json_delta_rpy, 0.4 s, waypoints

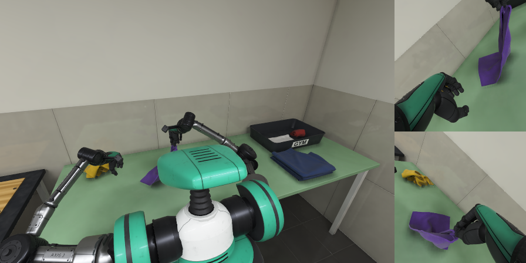R 570 -32 279, 16 3 -99, 97 20 16, 0, tips 14 40 125, 22 50 125, 5 51 125, -13 47 122, -27 49 110. L 555 260 195, 16 -7 -98, -89 42 -17, 33, tips 15 -23 124, 21 -71 126, 4 -71 125, -13 -71 121, -27 -73 109. Base. Camera -267 153 774, 84 -32 -45, -35 -94 1

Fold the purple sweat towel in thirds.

{"right": {"position": {"x": -42.5, "y": -14.1, "z": -54.4}, "rotation": {"roll": 0.4, "pitch": 1.1, "yaw": 11.2}, "thumb": {"thumb_x": 6.0, "thumb_y": 37.5, "thumb_z": -20.4}, "index": {"index_x": -4.2, "index_y": -21.8, "index_z": -10.4}, "middle": {"middle_x": 0.5, "middle_y": -9.4, "middle_z": -5.1}, "ring": {"ring_x": 0.0, "ring_y": 0.1, "ring_z": 0.1}}, "left": {"position": {"x": -0.1, "y": -0.1, "z": 0.0}, "thumb": {"thumb_x": -0.1, "thumb_y": 0.3, "thumb_z": -0.3}, "index": {"index_x": 0.0, "index_y": -0.6, "index_z": -0.5}, "middle": {"middle_x": -0.2, "middle_y": -0.3, "middle_z": 0.1}, "little": {"little_x": 0.0, "little_y": 0.2, "little_z": 0.0}}, "base": {"forward": 0.1, "left": 0.2, "turn_left": 0.0}}
